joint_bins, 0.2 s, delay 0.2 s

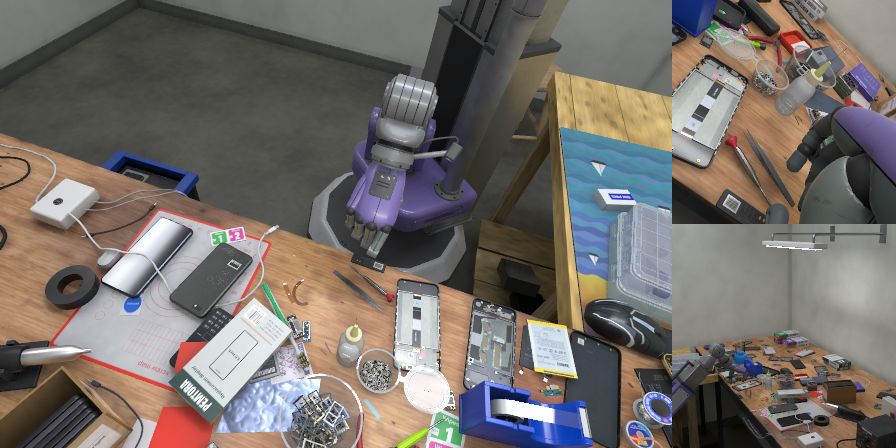R joints -51 130 91 -3 -93 5, 397 431 71, 0 0 -100, 71 70 0, 14, tips 17 25 104, 17 71 105, 6 37 87, -8 31 78, -18 32 70. Torso joints 158. Camera 661 742 601, -32 -54 -78, -90 42 8

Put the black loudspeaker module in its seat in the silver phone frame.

128 129 129 128 127 128 39 128 128 128 128 128 128 128 128 128 128 128 128 128 128 128 126
